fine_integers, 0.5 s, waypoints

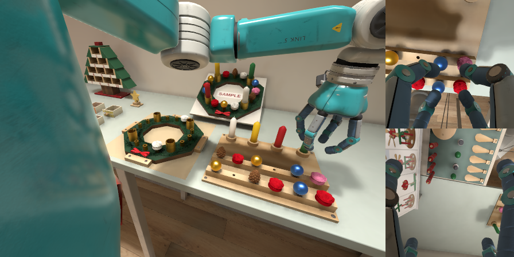R 521 -256 406, 0 0 -100, 0 100 0, 126, tips 0 -73 123, 72 0 123, 0 72 123, -72 0 123. L 502 167 112, -1 1 -100, 100 -6 -1, 35, tips 0 24 123, 24 0 123, 0 -24 123, -25 0 123. Base. Head 57 31. Camera 126 75 314, 47 72 -51, 83 -55 0
52090,-25577,40637,4,-31412,-5,12610,0,-7263,12318,7240,0,12327,0,7240,12327,-7239,0,12327,50178,16659,11153,-22830,-21405,-13,3534,0,2438,12302,2429,0,12283,0,-2436,12320,-2461,0,12320,0,0,0,9881,5395

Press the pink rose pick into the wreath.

52074,-25532,40649,6,-31417,-7,12610,0,-7253,12323,7235,0,12329,0,7235,12329,-7235,0,12329,50870,13671,11073,-24008,-20177,84,3538,0,2413,12300,2441,0,12279,0,-2432,12311,-2436,0,12313,2,0,4,9871,5396
